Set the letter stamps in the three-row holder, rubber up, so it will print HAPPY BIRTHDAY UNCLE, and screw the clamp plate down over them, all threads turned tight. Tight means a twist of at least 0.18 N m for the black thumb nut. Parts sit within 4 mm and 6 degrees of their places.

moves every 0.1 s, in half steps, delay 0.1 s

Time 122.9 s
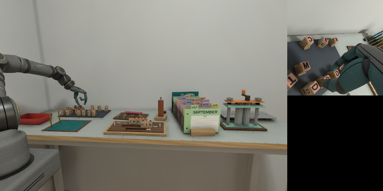C510 R401554483501600500595499531011t512522604i513556605m505537562e359494395

R439510538500514502500
R469508520
R489502507
hold
hold
hold
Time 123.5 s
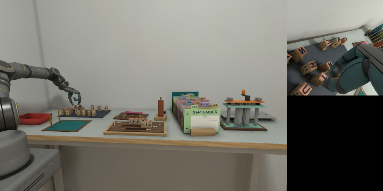C510 R390556489500600500597500523011t512522604i513556605m505537562e358503402

hold
R504496500
hold
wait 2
R502518500t500498500i500502500
R502538502
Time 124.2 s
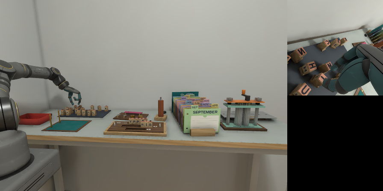C510 R390555489500600500597500523011t512522604i513556605m505537562e359503402

R500546502
R502540500
R502524498
hold
hold
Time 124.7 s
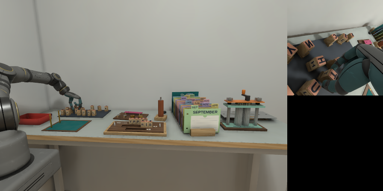C510 R390564489500600500597500523014t512521604i513558605m505537563e358506403

hold
Rt501503500i500497500
Rt501505500i500495500
Rt500505500i500495500
Rt500504500i500495500
Rt500504500i500495500
Rt500502499i500496499
